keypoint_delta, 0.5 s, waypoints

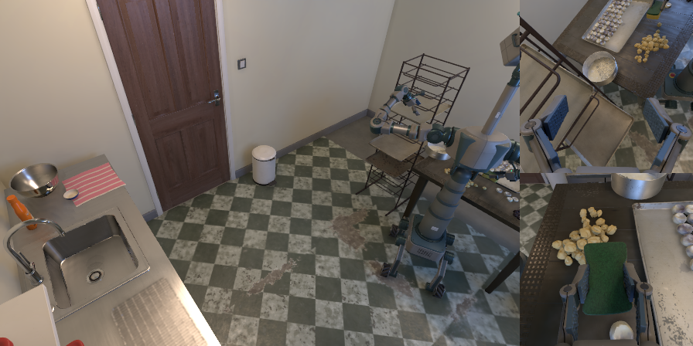R 1615 1408 1595, -50 58 64, 78 -1 62, 45. L 1133 1095 1946, 75 66 -4, -31 30 -90, 96. Base. Camera 2256, 0 66 75, 100 0 0

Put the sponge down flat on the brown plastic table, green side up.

R501500501501500501494500496 L500500501501501500501501500 B500500499
